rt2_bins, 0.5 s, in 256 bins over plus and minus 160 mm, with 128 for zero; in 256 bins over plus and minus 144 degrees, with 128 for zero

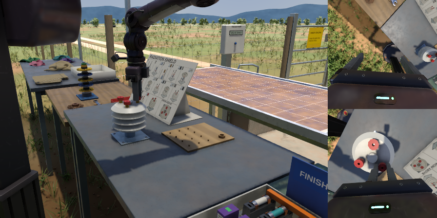R 382 -162 163, 0 0 -100, 99 10 0, 23. L 461 317 443, 0 0 -100, 0 -100 0, 110. Base. Camera -511 -593 440, 89 32 -32, 34 -94 0

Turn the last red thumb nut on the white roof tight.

0 127 128 128 128 128 128 178 128 128 128 128 128 128 0 128 128 128
